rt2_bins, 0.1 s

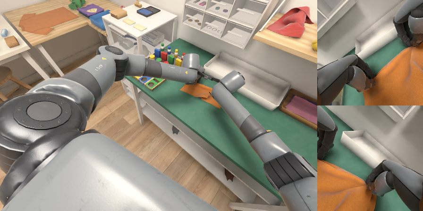R 711 -20 17, 3 0 -100, 98 -18 3, 0, tips 16 46 120, 24 53 123, 6 55 125, -13 49 121. L 718 145 17, 0 0 -100, -99 12 0, 3, tips 17 -38 124, 24 -56 125, 6 -57 125, -13 -54 122. Base. Camera 110 37 610, 48 29 -83, 52 -85 0

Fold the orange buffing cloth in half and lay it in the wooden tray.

0 128 128 128 128 128 128 255 128 128 128 128 128 128 128 128 128 128 128 128 128 128 128 128 128 128 255 128 128 128 127 130 128 128 129 128 128 130 128 128 128 128
